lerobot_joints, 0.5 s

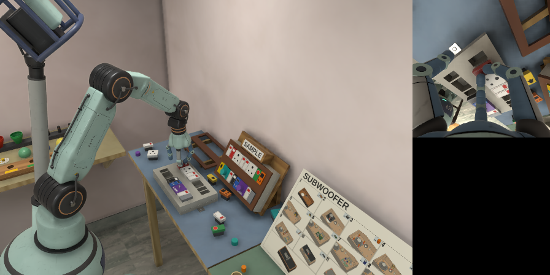R joints -28 22 100 -7 47 91, 425 227 866, 2 1 -100, 52 -86 1, 42, tips 0 -62 146, 11 6 142, -12 6 143. Torso joints 178. Base. Camera 60 -991 1735, 31 80 -51, 93 -38 -2
{"j1.pos": -27.7, "j2.pos": 22.4, "j3.pos": 100.1, "j4.pos": -7.3, "j5.pos": 46.9, "j6.pos": 90.9, "grip.pos": 30, "thumb_x.pos": 0.0, "thumb_y.pos": -61.8, "thumb_z.pos": 146.5, "index_x.pos": 10.6, "index_y.pos": 5.8, "index_z.pos": 142.5, "middle_x.pos": -12.0, "middle_y.pos": 5.9, "middle_z.pos": 142.9, "t1.pos": 177.8, "forward.pos": 0.0, "left.pos": 0.0, "turn_left.pos": 0.0}

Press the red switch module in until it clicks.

{"j1.pos": -27.6, "j2.pos": 21.5, "j3.pos": 99.6, "j4.pos": -6.5, "j5.pos": 48.7, "j6.pos": 89.9, "grip.pos": 37, "thumb_x.pos": 0.0, "thumb_y.pos": -61.9, "thumb_z.pos": 146.5, "index_x.pos": 18.2, "index_y.pos": 11.3, "index_z.pos": 148.0, "middle_x.pos": -15.0, "middle_y.pos": 10.3, "middle_z.pos": 147.3, "t1.pos": 177.2, "forward.pos": 0.0, "left.pos": 0.0, "turn_left.pos": 0.0}
